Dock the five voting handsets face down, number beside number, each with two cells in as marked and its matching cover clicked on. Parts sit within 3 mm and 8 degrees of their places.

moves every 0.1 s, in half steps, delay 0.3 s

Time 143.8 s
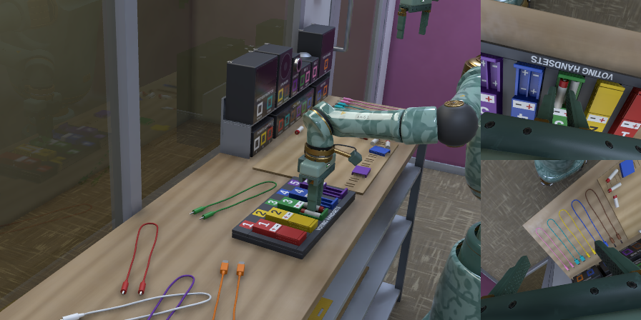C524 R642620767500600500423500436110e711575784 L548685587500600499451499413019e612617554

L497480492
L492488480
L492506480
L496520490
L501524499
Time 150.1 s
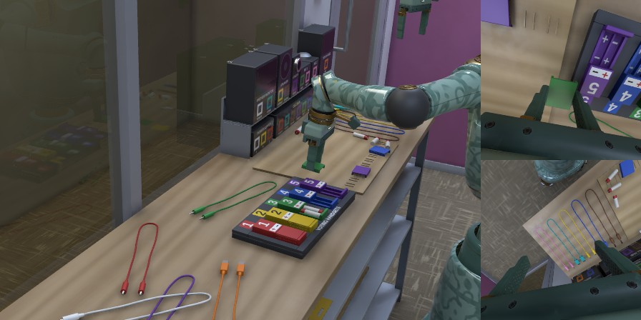C524 R642620767500600499423500436110e711575784 L552680626491600505454500411041e598615564

L488498374501502507500e575512459
L489500384501502507500e559512472
L490504414e540510483
L494508446500502503500
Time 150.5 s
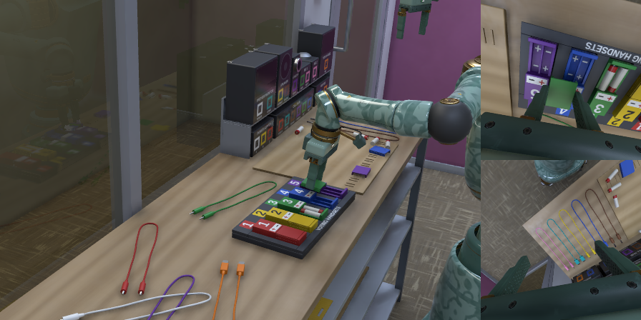C524 R642620767500600500423500436110e711575784 L549680598487599507452500412041e615617553

L497504475
L500500492
hold
hold
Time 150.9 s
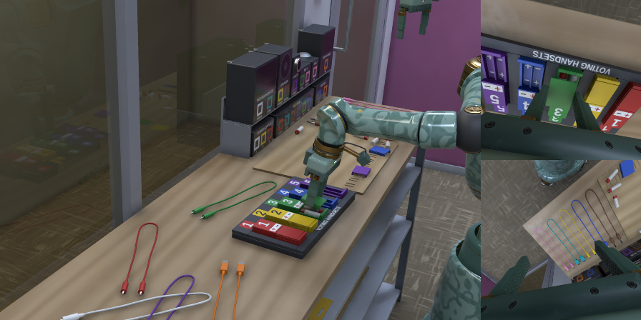C524 R642620767500600500423500436110e711575784 L547681585485599508451500413041e622619550

hold
hold
hold
L501498501
hold
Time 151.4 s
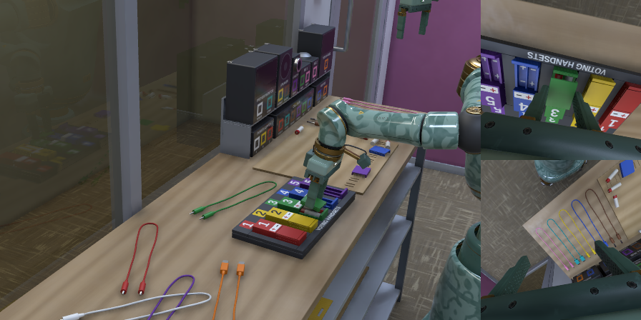C524 R642620767500600500423500436110e711575784 L547681585485599508451500413041e621619550

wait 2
L500506500
L499514501
L500512500501500501500
L503508497500500500500
L504506499496498490500
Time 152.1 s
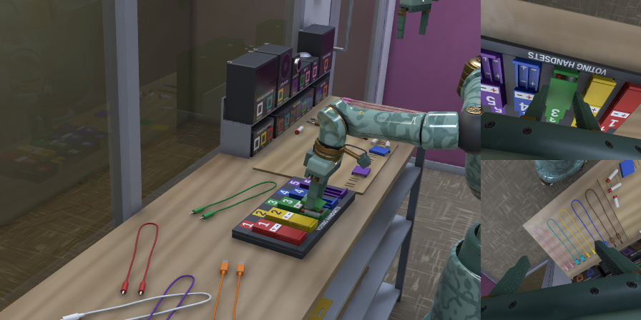C524 R642620767500600500423500436110e711575784 L547682586485599508451500413041e621619550

L501510499489500480500
L499510501487500479500
L499510501490500482500
hold
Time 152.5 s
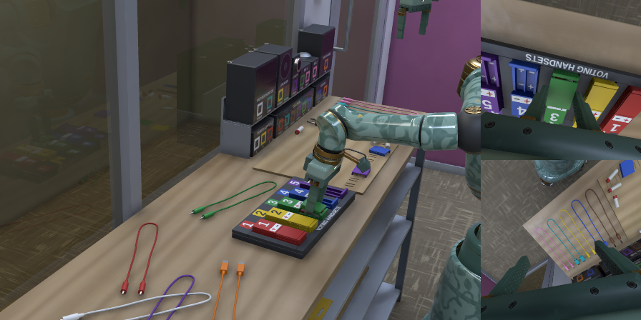C524 R642620767500600500423500436110e711575784 L548684585489599506452500412041e617618552

L500502503497500497500
hold
hold
L501506501
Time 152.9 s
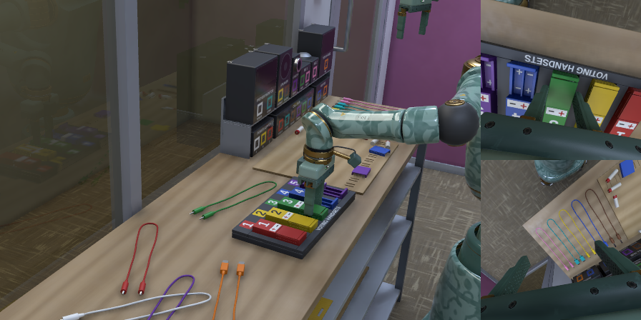C524 R642620767500600500423500436110e711575784 L547686585500600500452500412041e612616554

L501514501
L501520501
L501524501501500499500
hold
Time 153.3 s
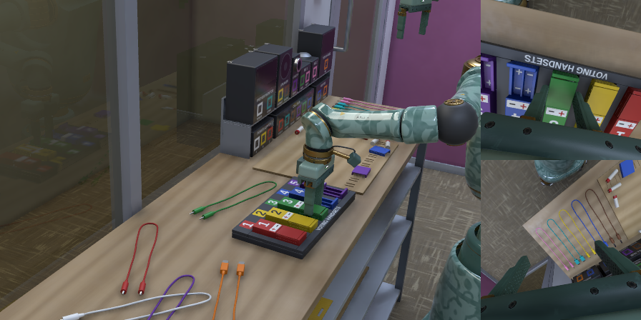C524 R642620767500600500423500436110e711575784 L547686585499600499452499412041e612616555

hold
L500522503
hold
L500520503
L500510503
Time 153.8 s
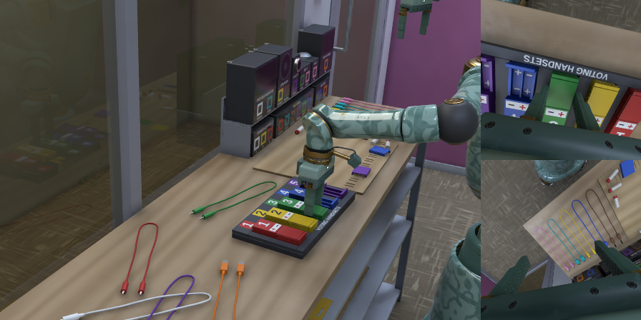C524 R643620767500600500423499436110e711575784 L547686585499600499452499412041e612616555

L501500501501500499512
L500498503
hold
hold
hold
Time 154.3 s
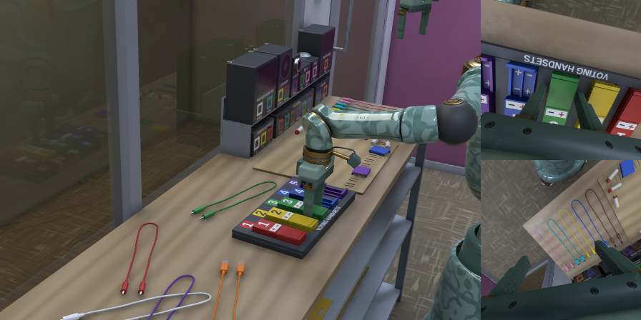C524 R642620767500600500423500436110e711575784 L547686585500600499452499412053e612616555

hold
hold
hold
L501482499
L503470503
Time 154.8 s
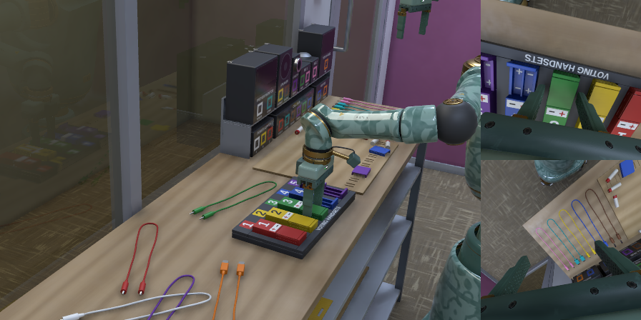C524 R642620767500600500423500436110e711575784 L547686586500600500452500412053e612616555

L511472517500506500500e507502496
L521484538500512500500e506504497
L538492572500522500500e500502500
L555498601500530500472e489500506
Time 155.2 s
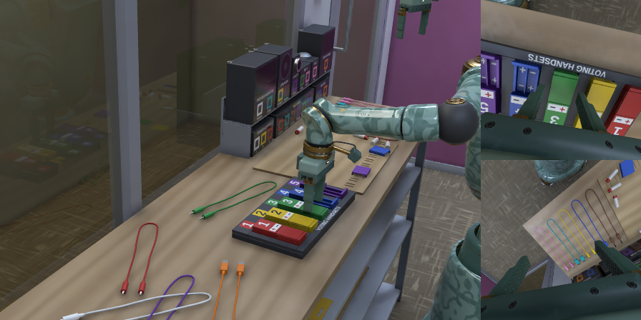C524 R642620767500600500423500436110e711575784 L549681588500600500449500414053e613616554

L563500618501536499500e476500513
L565498622501536499500
L566500626501538499500
L566500626501538499500
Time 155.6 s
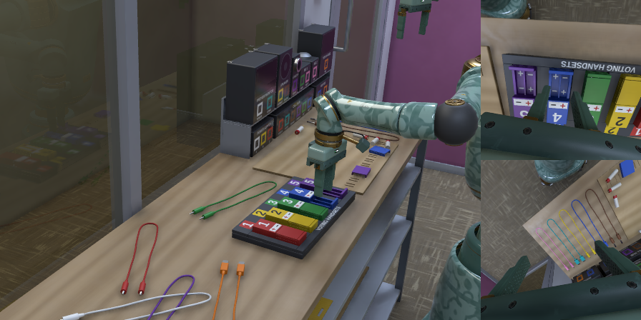C524 R642619767500600500423500436110e711575784 L558681605499600500435499424025e611616555

L568500627501538499500
L566500626501538499500
L565500627501538499500
L565500627501538499500e415498604
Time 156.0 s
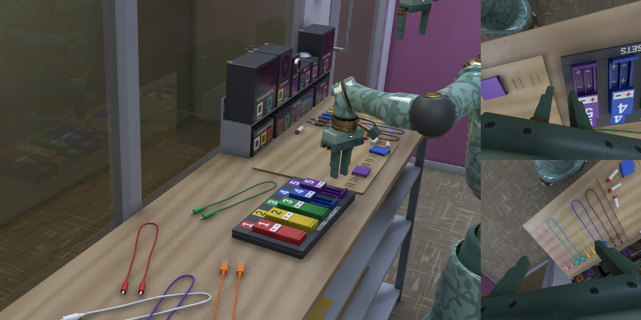C524 R642620767500600500423500436110e711575784 L572681631499600500417499444025e598615564

L566500626501538499500e419492623
L569498623500538500500
L576498619500538500500
L580500618501538499500
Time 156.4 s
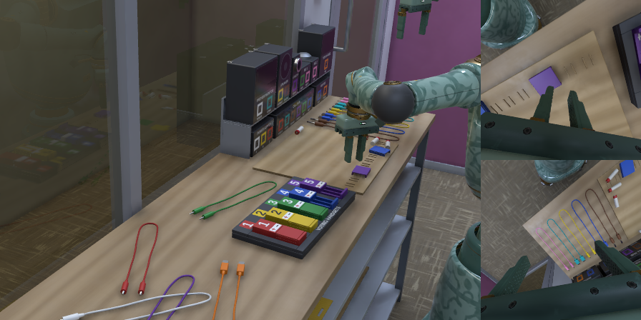C524 R642620767500600500423500436110e711575784 L587681660499600500404499472025e581614585

L583500618501538499500
L583500618501538499500
L582504613501536499500
L575508603501534499500
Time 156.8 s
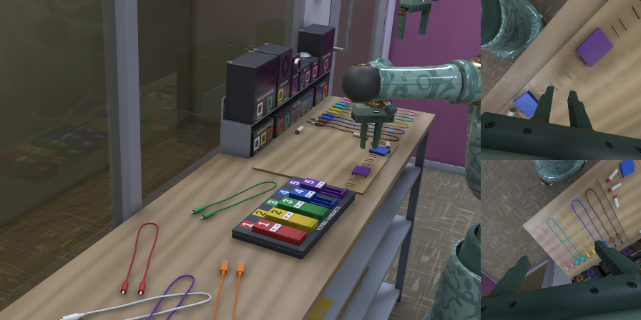C524 R642620767500600500423500436110e711575784 L604681684499600499400499499025e572613616

L556516579503526500500
L538520552503516500500
L518516527501508499500
hold
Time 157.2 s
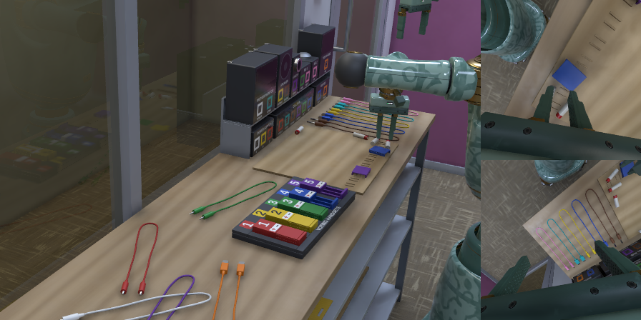C524 R642620767500600500423500436110e711575784 L616683701499600499402499519025e574615644

hold
hold
L501510501
L503522503501502501500
